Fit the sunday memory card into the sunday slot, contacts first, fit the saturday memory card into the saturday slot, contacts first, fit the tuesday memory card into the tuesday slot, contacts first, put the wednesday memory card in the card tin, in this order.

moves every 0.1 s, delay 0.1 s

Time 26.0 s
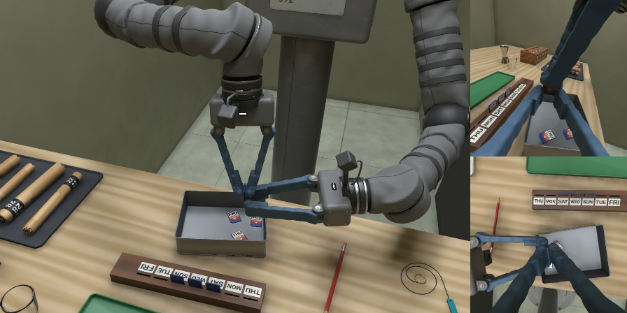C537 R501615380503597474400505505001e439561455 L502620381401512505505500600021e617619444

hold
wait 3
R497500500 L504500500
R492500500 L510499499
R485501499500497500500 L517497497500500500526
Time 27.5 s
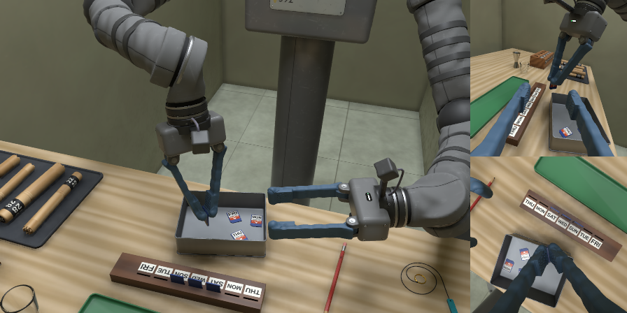C537 R482621370514596476416499445001e432561459 L512611364401512505505500600060e618610433

R468515476496457504500 L501496490
R469515477496458504500
R470516478496460504500
R474518481496465503500
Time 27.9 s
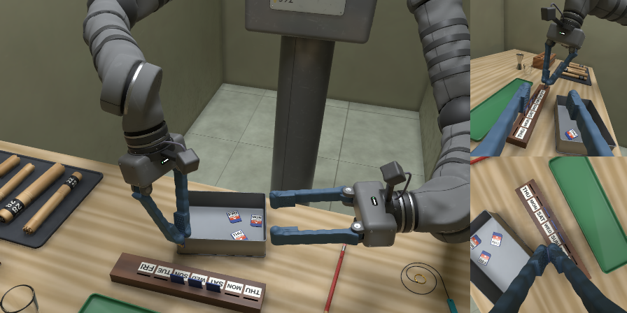C537 R472626363521596481451494413001e437560455 L512610362401512505505500600060e617609431

R480520484497473503500
R487523489498482502500
R493524493
R497522496
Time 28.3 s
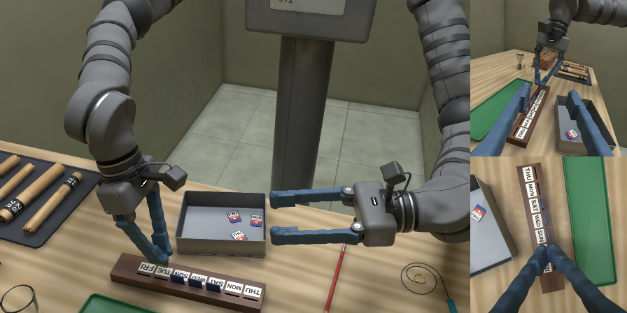C537 R467632358524596484474491404001e444561452 L512610362401512505505500600060e617609431

R498517498
R499510499
hold
R500502500
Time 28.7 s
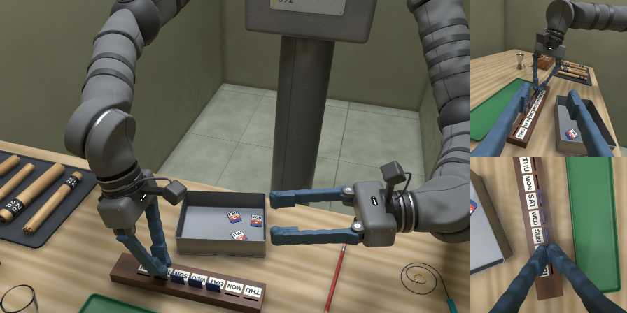C537 R466638358523596484476490404001e447563450 L512610362401512505505500600060e617609431

hold
hold
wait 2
R501502500499500501500
R501503500
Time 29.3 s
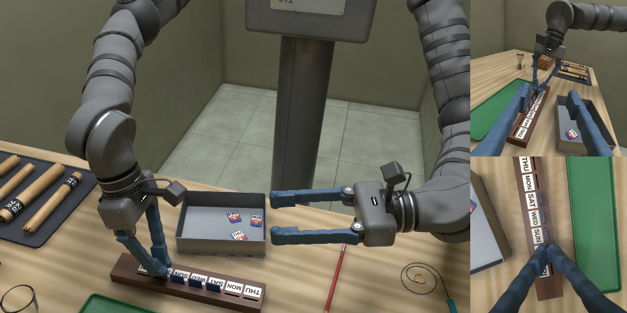C537 R466638358523596484476490404001e447564451 L512610362401512505505500600060e617609431

R501503501
R500502502
R500502501
R500502499
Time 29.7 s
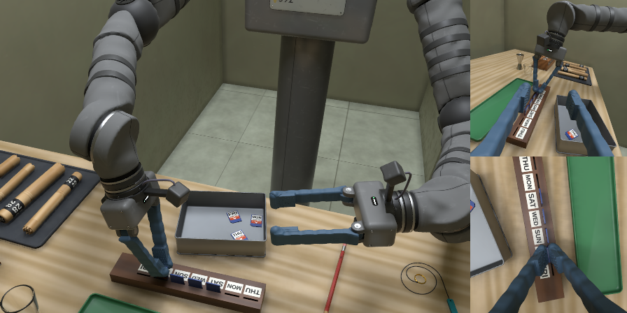C537 R466639358522596484476489404001e446564451 L512610362401512505505500600060e617609431

R500501500
R501501502
hold
R500501501
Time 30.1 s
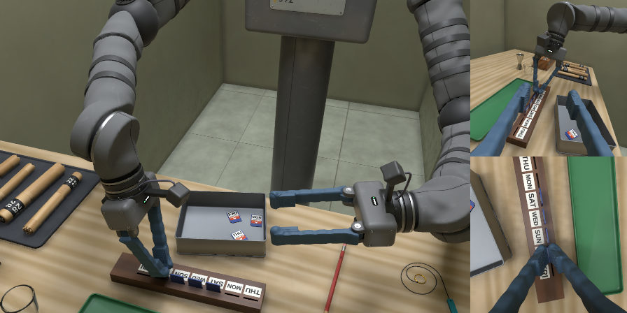C537 R466639358522596483476489404001e446564451 L512610362401512505505500600060e617609431

R499501499
R499502498
R498502499
R498504500
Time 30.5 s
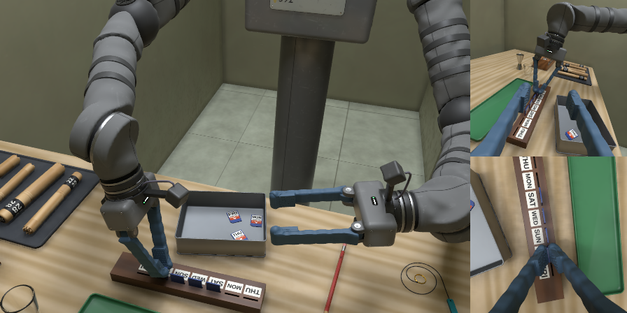C537 R466640358522596484476489404001e447564451 L512610362401512505505500600060e617609431

R498506500
R499508499500501500500
R500509499
R500507499
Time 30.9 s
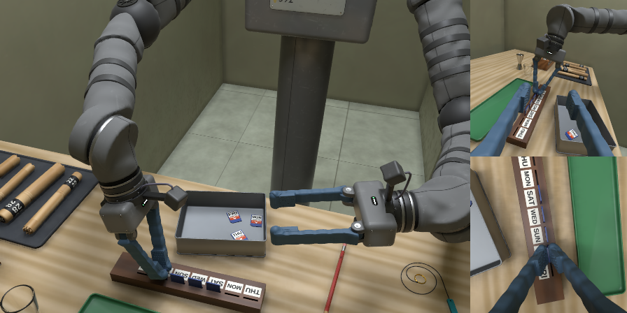C537 R466641358522596484475489404001e447565451 L512610362401512505505500600060e617609431

hold
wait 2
R500502500500500500510 L499500500
R500500500500500500506
R500496500
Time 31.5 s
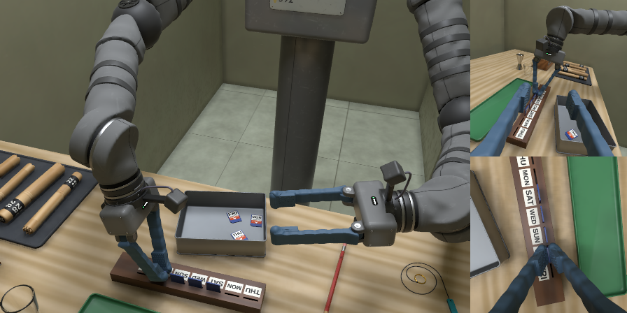C537 R466642358523596483474489404001e448566451 L512610362401512505505500600060e617609431

R501491500 L500500500
R502483499
R505480498
R513483496
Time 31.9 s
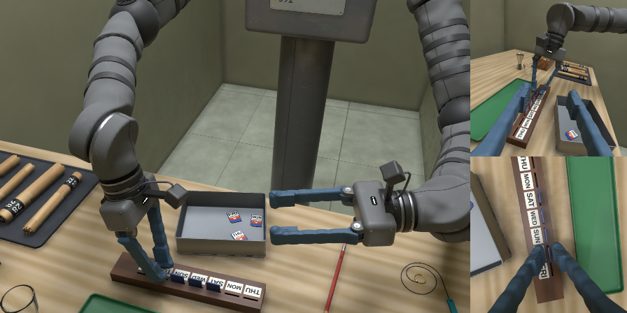C537 R466638358522596483474489404012e446563451 L512610362401512505505500600060e617609431

R523489494500501500500
R532495491
R535499490499501501500
R531501491499501500500
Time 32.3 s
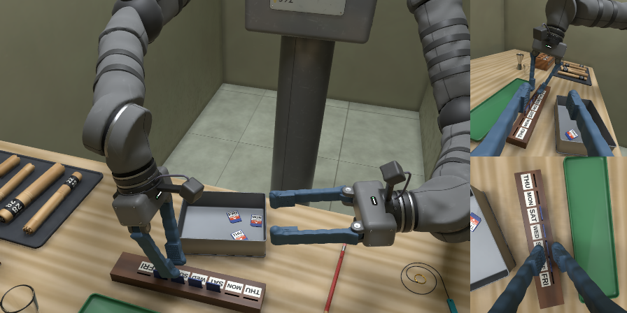C537 R473635356522596483474489404012e449562449 L512610362401512505505500600060e617609431

R524501493499501500500
R513501496
R507501498
hold
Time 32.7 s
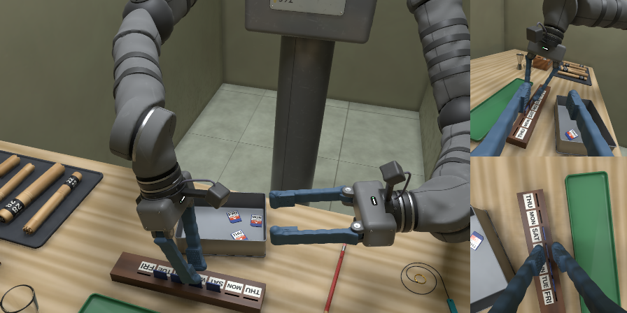C537 R481635353522596482473488404012e455562447 L512610362401512505505500600060e617609431

hold
hold
R500504500
R499508500
R500513500
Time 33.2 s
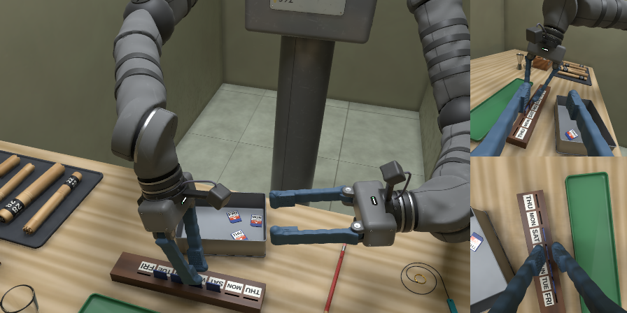C537 R481637353522596482473488404012e455563447 L512610362401512505505500600060e617609431

R500515500
R500514501501501500500
R500511501
R500507501
